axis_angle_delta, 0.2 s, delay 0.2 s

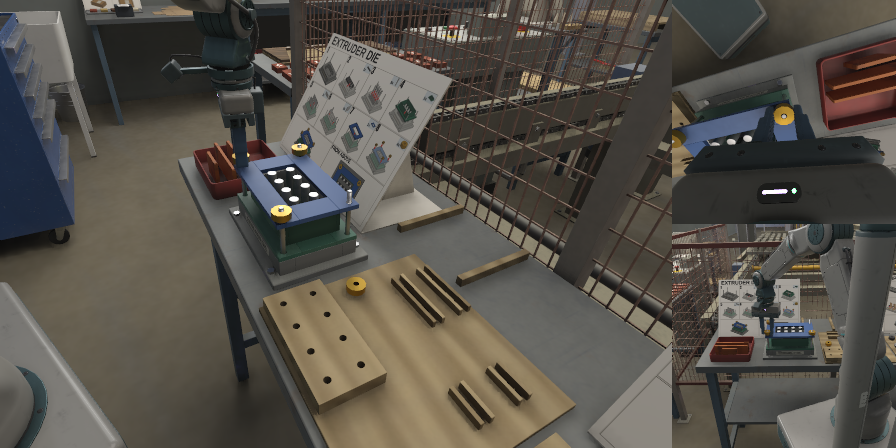R 531 130 120, 0 0 -100, 53 85 0, 27. Base. Camera 143 -404 427, 64 51 -57, 64 -76 3

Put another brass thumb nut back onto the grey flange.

position: 0.1 0.0 -0.1; rotation: 0.00 0.00 -1.00 57.3; gripper: 1.8
base: 0.0 0.0 0.0
